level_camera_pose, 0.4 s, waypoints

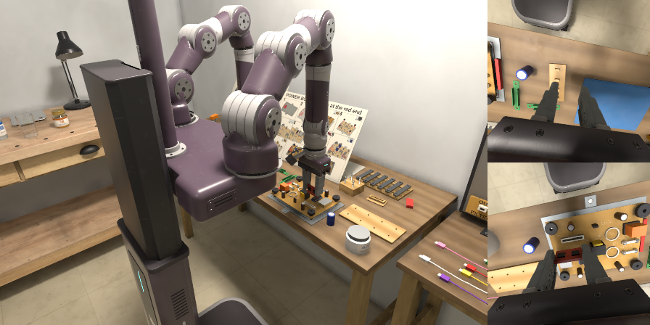R 199 582 893, 1 100 0, -59 0 81, 43. L -7 571 1160, -1 100 -2, -60 1 80, 35. Base. Camera 678, -2 47 88, 100 5 0
R550646473501600500441500581043 L498643540499600498440501580035 B500500500

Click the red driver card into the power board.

R548651473500600500441500581033
